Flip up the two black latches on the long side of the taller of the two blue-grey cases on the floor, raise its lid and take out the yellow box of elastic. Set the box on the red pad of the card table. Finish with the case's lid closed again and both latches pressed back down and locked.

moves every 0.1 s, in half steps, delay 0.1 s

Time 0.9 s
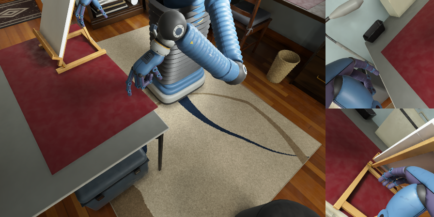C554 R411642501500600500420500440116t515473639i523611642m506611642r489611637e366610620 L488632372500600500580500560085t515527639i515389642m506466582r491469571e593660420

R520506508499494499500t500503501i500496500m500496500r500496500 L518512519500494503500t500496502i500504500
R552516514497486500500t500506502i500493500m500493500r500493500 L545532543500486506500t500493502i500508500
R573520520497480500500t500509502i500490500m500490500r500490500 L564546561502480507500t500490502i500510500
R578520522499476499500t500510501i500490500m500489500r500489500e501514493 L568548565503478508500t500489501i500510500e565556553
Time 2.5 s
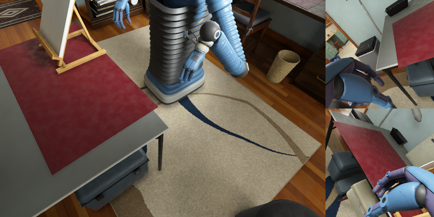C554 R451653510503600496451498413050t515506644i523571642m506571642r490572637e368620613 L530663413481598502543507590032t516494644i515428642m506465580r491468571e627701473

Rt500505500 L499500501
R500502503i500498500m500499500 Lt499500500i500501500
Rt500507501i500495499m500498499 Lt499497500i500505499m501501498r500500498
R500504506t500501500i500499500m500501500 L499500504t499498500i499500500m501501500r500500499
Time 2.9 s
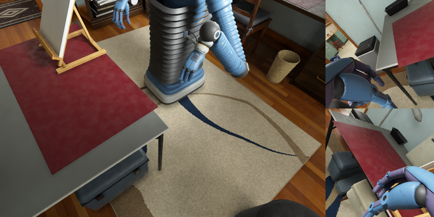C554 R451653510503600496451498413042t515512644i523569642m506570642r490572637e368620613 L530663413481598502543506590029t515492644i515430642m506465580r491468570e627701473

Ri500502500m500501500 Lt500495501i500502500m500501499
Lt499499500i500498501m500501501r500500501
Li500499500
hold
R500502503 L500502503i500499500
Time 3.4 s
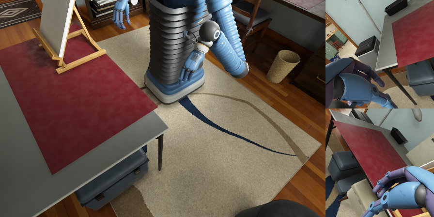C554 R451653511503600496451498413043t515513644i523571642m506571642r490572637e368620613 L530663413482598502543506590028t516490644i515429642m506465580r491468570e627701473

R500516503e507564493 L500516503e501510496
R500534503e515632484 L500534503e503526494
R500554500e521668476 L500550503e505540494
R500554500e526660475 L499550501e507540493
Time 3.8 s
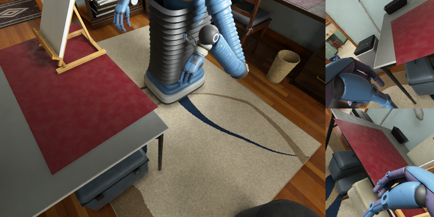C554 R451660511504600496451499413043t515513644i523571642m506571642r490572637e370643611 L530670413482598502543506590028t516490644i515429642m506465580r491468570e628707474

R500550503500500500500e528648475 L501548501e507538493
R503540503e528634469 L501540501e504536487
R501524501499500501500e529614462 L500524503e500528476
R500506503e527578468 L500504503e500510479
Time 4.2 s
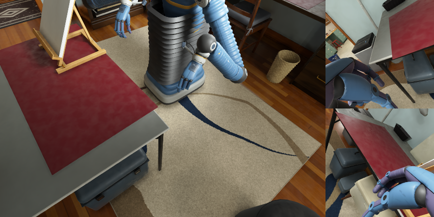C554 R451668510504600496451499413043t515513644i523571642m506571642r490572637e376672605 L530679413482598502543506590028t516490644i515429642m506465580r491468570e629715472

R500498503e518534484
Re507504495
hold
hold
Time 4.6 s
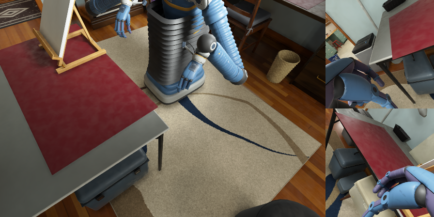C554 R451668511504600496451498413043t515513644i523571642m506571642r490572637e379677604 L530678413481598502543507590028t516490644i515429642m506465580r491468570e629715471

L496546507500484506500
L493590510502470510500
L494612513504466514500
L491610510504466514500
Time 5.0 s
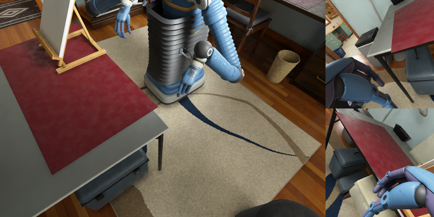C554 R451668511504600496451498413043t515513644i523571642m506571642r490572637e379677603 L528693414475597500527507596028t516490644i515429642m506465580r491468570e628724487

L485610508502466513500
L480608504503466511500
L477606498503466511500
L473604494502466513500
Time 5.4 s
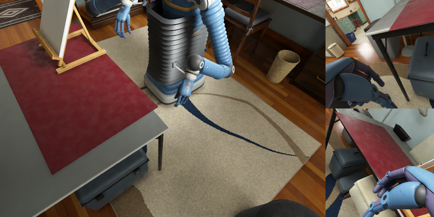C554 R451668511504600496451498413043t515513644i523571642m506571642r490572637e379677603 L524716414467594496502505600028t516490644i515429642m506465580r491468570e619736510

L468604490502468513500
L465604488503468511500e438530565
L464602486503468511500e468514536
L462598485502468513500e489506512
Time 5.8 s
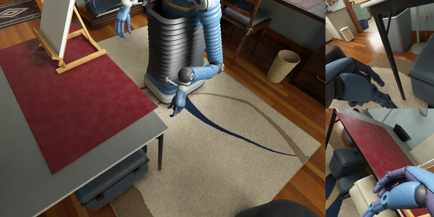C554 R451668511504600496451498413043t515513644i523571642m506571642r490572637e379677603 L516737411460591489478502597028t516490644i515429642m506465580r491468570e608742524

L455592481502470513500e484506494
L448584474502472510500e476506476
L440574468502472510500e455510470
L436568464502472510500e447510457
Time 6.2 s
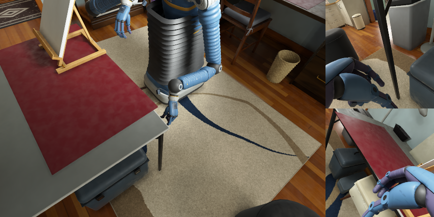C554 R451668510504600496451498413043t515513644i523571642m506571642r490572637e379677603 L505756405456588482457497590028t516490644i515429642m506465580r491468570e603743521

L428558457502474510500e428514457
L422548452503478508500e420512452
L420540449503480508500e425506437
L421532447500484506500e425502437
